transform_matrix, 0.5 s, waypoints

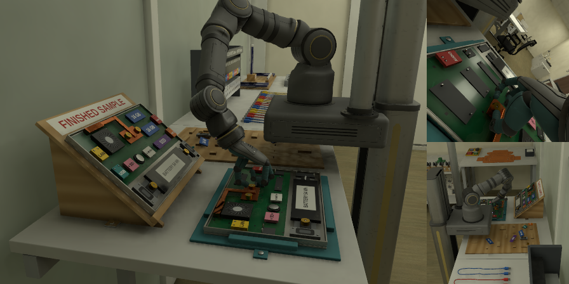R 178 358 783, 2 4 -100, -100 1 -2, 8, tips 8 24 90, 22 52 92, 5 37 58. Base. Camera 91 1098 1124, 22 -93 -30, -97 -23 -1
matrix: -0.005 -1.000 0.023 0.178 -0.999 0.006 0.045 0.358 -0.045 -0.022 -0.999 0.783; gripper: 0.008; thumb: 0.008 0.024 0.090; index: 0.022 0.052 0.092; middle: 0.005 0.037 0.058
base: 0.000 0.000 0.000

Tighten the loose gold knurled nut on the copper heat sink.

matrix: -0.005 -1.000 0.022 0.178 -0.999 0.006 0.045 0.358 -0.045 -0.022 -0.999 0.783; gripper: 0.000; thumb: 0.012 0.035 0.089; index: 0.019 0.040 0.088
